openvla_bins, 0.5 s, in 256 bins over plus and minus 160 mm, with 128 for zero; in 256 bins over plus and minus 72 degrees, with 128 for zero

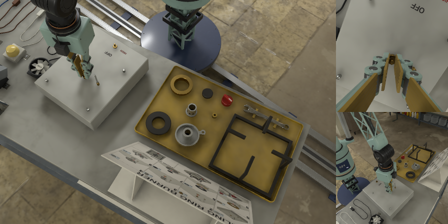R -285 -140 1090, -2 43 90, 95 28 -11, 12. Camera 1833, 2 -43 -90

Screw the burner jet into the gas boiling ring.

128 128 128 128 128 128 39
